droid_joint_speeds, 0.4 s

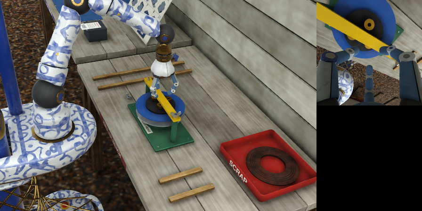R joints -44 29 -61 103 27 64 63, 494 -18 200, 0 -1 -100, 3 -100 1, 52, tips 0 -34 146, 29 17 146, -30 17 146. Torso joints 494. Base. Camera -40 -1127 1063, 34 72 -61, 92 -39 6

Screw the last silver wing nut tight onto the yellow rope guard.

[-0.45, -0.21, 0.30, 0.09, -0.25, -0.11, -0.54, 0.64, 0.000, 0.000, 0.000, 0.000, 0.000, 0.000, 0.000, 0.000, 0.000, 0.000, 0.000, 0.000, 0.000]
